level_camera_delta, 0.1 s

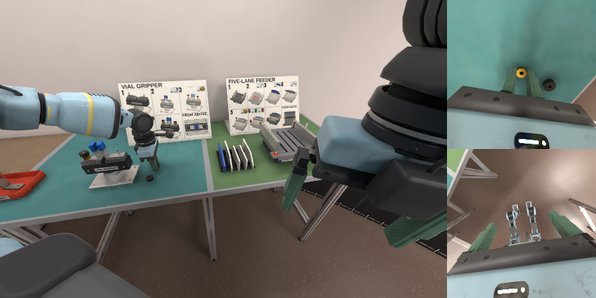R 147 184 100, 0 100 0, 93 0 -37, 110. L -283 435 453, 0 100 0, 19 0 -98, 20. Base. Camera 1269, 0 61 79, 100 0 0

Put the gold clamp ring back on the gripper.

L500489500500500500480
